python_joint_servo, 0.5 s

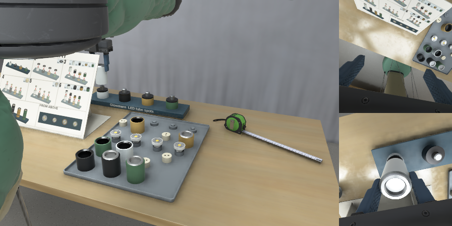R joints 87 5 -103 52 95 -77 57, 983 87 159, 0 0 -100, -16 -99 0, 51. L joints 108 50 -89 123 -73 96 -106, 618 174 483, 0 0 -100, 0 -100 0, 110. Torso joints 816. Camera -150 -400 511, 89 14 -43, 16 -99 1
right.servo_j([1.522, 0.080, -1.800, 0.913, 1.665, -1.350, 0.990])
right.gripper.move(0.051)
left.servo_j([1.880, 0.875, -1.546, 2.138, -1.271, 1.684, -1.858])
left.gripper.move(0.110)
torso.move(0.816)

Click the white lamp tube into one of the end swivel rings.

right.servo_j([1.503, 0.075, -1.800, 0.902, 1.654, -1.339, 0.986])
right.gripper.move(0.040)
